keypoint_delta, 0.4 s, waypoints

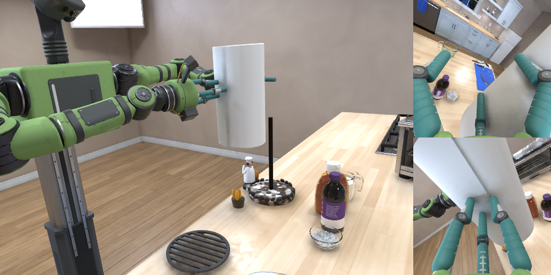R 22 98 803, 80 -1 60, 60 -1 -80, 29. L 170 97 904, 69 0 -72, -37 -86 -35, 102. Camera 545, -2 28 96, 100 7 0

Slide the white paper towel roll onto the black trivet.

R429555424495500504501500497 L423555417496497496498506497
